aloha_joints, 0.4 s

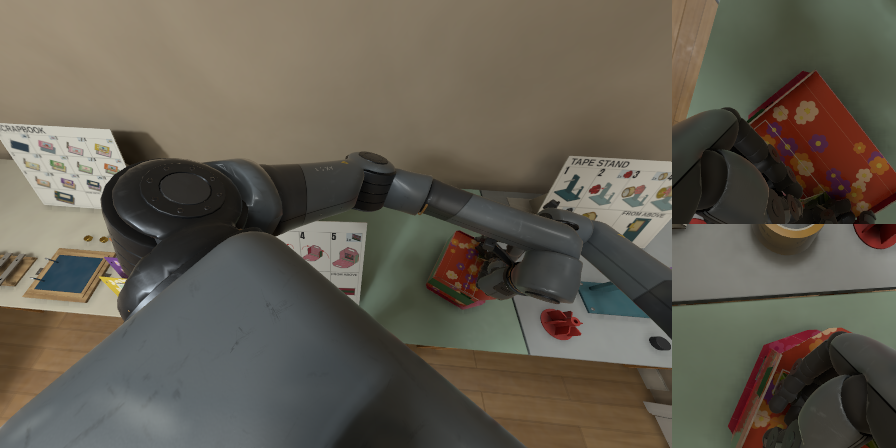R joints 62 42 -82 58 -87 59 -56, 614 -114 110, 11 69 -71, -10 -70 -70, 11, tips 17 32 123, 25 61 125, 6 59 124, -13 40 67. L joints 64 7 -69 71 -138 81 81, 513 -139 178, 84 5 -55, 54 9 84, 0, tips 17 -38 123, 24 -51 125, 6 -53 125, -14 -43 57. Torso joints 822. Base. Head 40 60. Camera 99 43 740, 38 32 -87, 64 -77 0
[1.115, 0.115, -1.208, 1.241, -2.402, 1.413, 1.414, 0.00, 0.017, -0.038, 0.123, 0.024, -0.051, 0.125, 0.006, -0.053, 0.125, -0.014, -0.043, 0.057, 1.083, 0.737, -1.437, 1.020, -1.519, 1.034, -0.973, 0.12, 0.017, 0.032, 0.123, 0.025, 0.061, 0.125, 0.006, 0.059, 0.124, -0.013, 0.040, 0.067, 0.822, 0.000, 0.000, 0.000, 0.698, 1.048]

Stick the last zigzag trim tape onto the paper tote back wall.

[1.064, 0.076, -1.205, 1.169, -2.344, 1.393, 1.367, 0.00, 0.017, -0.044, 0.121, 0.023, -0.046, 0.123, 0.006, -0.051, 0.124, -0.013, -0.043, 0.057, 1.069, 0.726, -1.435, 0.999, -1.516, 1.019, -0.991, 0.21, 0.017, 0.032, 0.123, 0.025, 0.062, 0.125, 0.006, 0.076, 0.129, -0.013, 0.040, 0.067, 0.822, 0.000, 0.000, 0.000, 0.697, 1.048]
